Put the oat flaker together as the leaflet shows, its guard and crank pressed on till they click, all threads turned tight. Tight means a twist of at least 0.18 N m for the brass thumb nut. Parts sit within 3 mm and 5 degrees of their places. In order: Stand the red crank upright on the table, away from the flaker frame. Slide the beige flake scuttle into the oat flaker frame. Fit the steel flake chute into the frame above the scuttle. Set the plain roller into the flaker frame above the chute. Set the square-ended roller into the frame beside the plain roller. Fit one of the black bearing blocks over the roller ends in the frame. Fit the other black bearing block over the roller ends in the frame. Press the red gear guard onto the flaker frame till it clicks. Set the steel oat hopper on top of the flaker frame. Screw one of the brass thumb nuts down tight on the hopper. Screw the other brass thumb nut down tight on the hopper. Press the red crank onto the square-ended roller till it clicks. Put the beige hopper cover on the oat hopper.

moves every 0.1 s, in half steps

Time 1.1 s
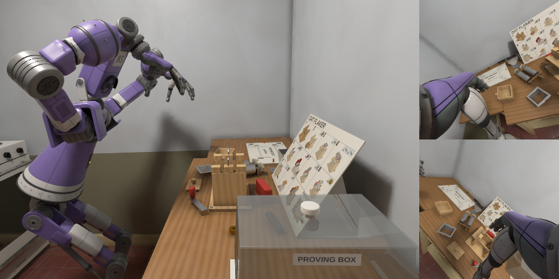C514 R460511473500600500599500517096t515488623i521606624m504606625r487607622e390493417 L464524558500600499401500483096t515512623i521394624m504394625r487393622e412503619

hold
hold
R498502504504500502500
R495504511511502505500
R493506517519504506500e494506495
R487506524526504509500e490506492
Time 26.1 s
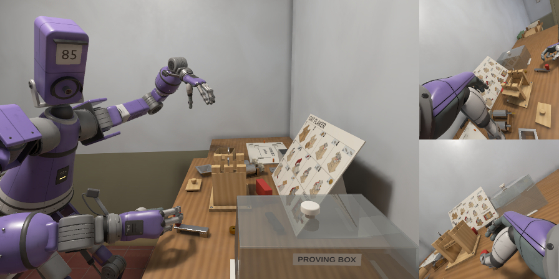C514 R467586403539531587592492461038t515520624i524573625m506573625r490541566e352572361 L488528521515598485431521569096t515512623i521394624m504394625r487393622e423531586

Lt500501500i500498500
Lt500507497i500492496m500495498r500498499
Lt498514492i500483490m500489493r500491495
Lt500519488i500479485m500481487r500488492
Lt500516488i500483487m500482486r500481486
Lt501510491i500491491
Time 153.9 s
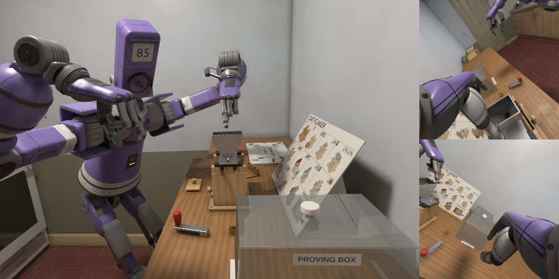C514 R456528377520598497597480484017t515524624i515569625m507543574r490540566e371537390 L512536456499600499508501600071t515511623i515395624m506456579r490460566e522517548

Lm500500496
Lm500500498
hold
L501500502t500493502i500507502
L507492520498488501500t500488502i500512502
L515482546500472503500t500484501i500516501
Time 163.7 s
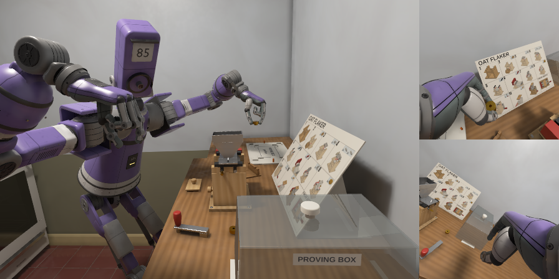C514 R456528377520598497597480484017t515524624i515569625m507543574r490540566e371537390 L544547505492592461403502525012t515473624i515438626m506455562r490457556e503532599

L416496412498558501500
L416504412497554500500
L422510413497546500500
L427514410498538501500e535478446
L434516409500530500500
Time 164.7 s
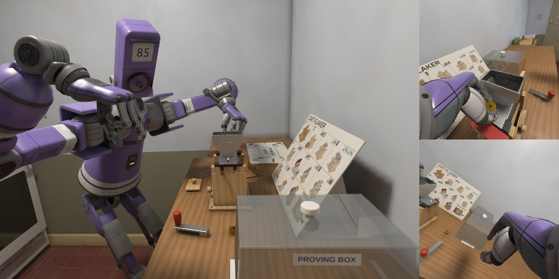C514 R456528377520598497597480484017t515524624i515569625m507543574r490540566e371537390 L515557470473591469429503570013t515475624i515439625m506455562r490457556e517526577

hold
Li501506498r500501501
hold
L500500500
L498504501
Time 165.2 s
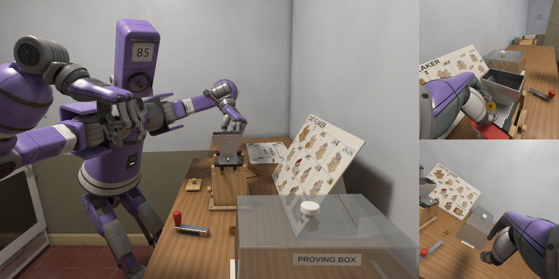C514 R456528377520598497597480484017t515524624i515569625m507543574r490540566e371537390 L515557470473591469429503570013t515474624i515438625m506455564r490458557e517527577

L497508502500500497500
L497510502
L498510501
L500512500
L500512500
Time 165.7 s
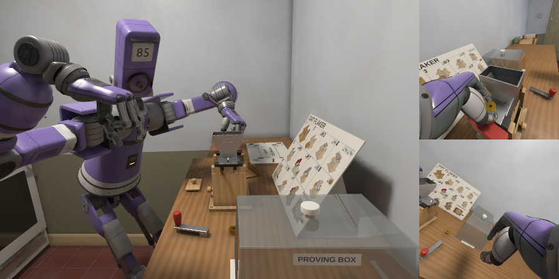C514 R456528377520598497597480484017t515524624i515569625m507543574r490540566e371537390 L515560471474592469429504570013t515474624i515438625m506455564r490458557e517528577

L500512500
L500510500499500498500
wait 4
Lt501494499i501505499m500500501r500500501
Lt500498500i500502500r500500501
Lt500501500i500499500m500500499r500500499
Lt500501500m500500499r500500499
Lt500502500i500498500
Lt500502500i500497500
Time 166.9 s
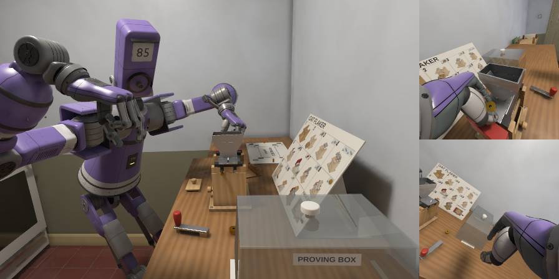C514 R456528377520598497597480484017t515524624i515569625m507543574r490540566e371537390 L515562471475592469429504570016t515477625i516436626m506455564r490458557e517529578

Lt500505500i500493500m500500502r500500502
Lt500510500i500487500m500501505r500501505
Lt500508500i500488500m500500506r500502506
Lt500503500m500500506r500501505
Lm500500505r500501504
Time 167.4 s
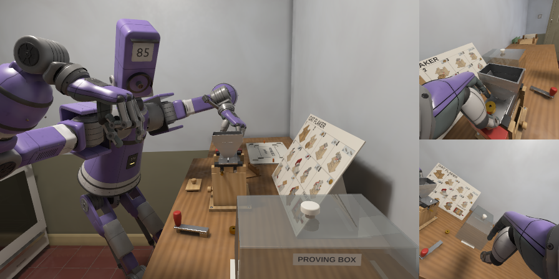C514 R456528377520598497597480484017t515524624i515569625m507543574r490540566e371537390 L515562471475592469429504570031t515485625i515422626m506456571r490460564e517529578

Lm500501504
L500500500503498500500e500492497
L498500501507480500500e504482485
L496498501512460496500
L496498501515448494500
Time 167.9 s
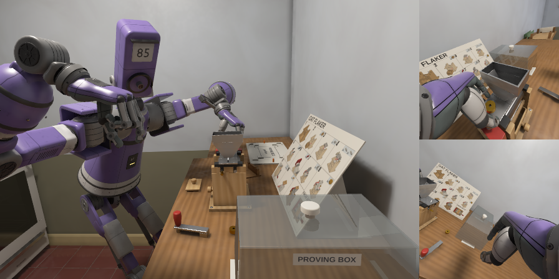C514 R456528377520598497597480484017t515524624i515569625m507543574r490540566e371537390 L514562471482594471417501555031t515485625i515422626m506457574r490460565e518526574

L496498501515446494500
L496498501514450495500e509456430
L499498498514456495500r500500501
L515498497509472496500
L531500495504490499500
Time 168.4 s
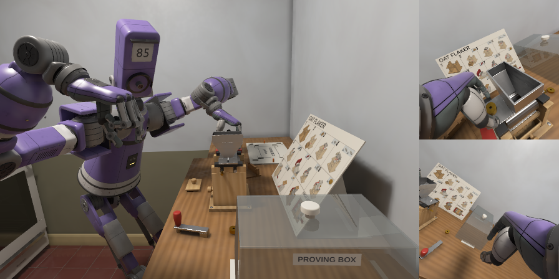C514 R456528376520598497597480484017t515524624i515569625m507543574r490540566e371537390 L516561471495597477402501522031t515485625i516422626m506457574r490460566e520517559

L535500508
L530500518
L534500513t498494499
L538500498t498491499
L532500480t501489499
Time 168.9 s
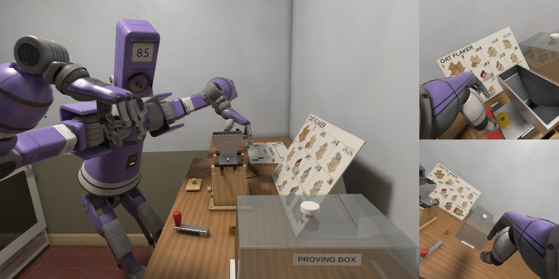C514 R456528377520598496597480484017t515524624i515569625m507543574r490540566e371537390 L525561472495597477402500522034t511488624i516422626m506457574r490460566e520519563

L518500466t504490500
L496502463t505494500e504488468
L478500469
L467500484t504502501
L463502504t502505501
